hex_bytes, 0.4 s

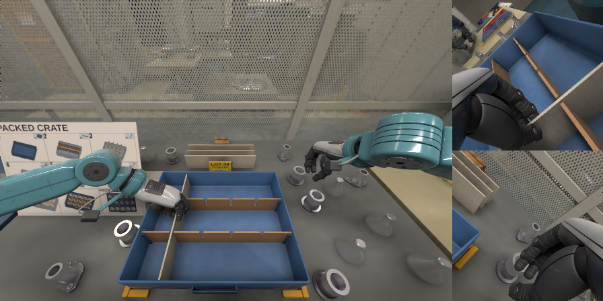R 253 336 284, 0 100 0, 0 0 100, 16, tips 15 31 124, 24 62 125, 6 62 125. L -143 421 201, 10 99 -2, -99 10 0, 0, tips 14 -41 124, 23 -55 126, 5 -55 125. Base. Head 0 41. Camera 1351, 0 66 75, 100 0 0

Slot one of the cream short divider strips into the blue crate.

B68ACB8257E68017FFD638008008008008008008008008008017F97F2800800800F527EF8A782E81079481D80179081F800800800800800
